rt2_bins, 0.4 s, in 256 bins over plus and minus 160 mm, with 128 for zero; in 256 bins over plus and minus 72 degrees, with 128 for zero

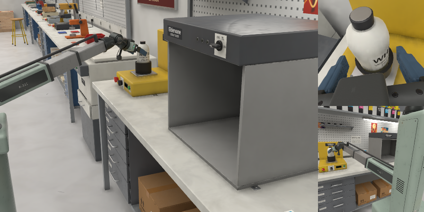R 954 393 236, 76 42 -50, 48 -88 0, 93. Camera 219 -1787 662, 35 88 -32, 93 -37 -1

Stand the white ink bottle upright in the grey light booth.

0 155 143 122 128 128 128 1
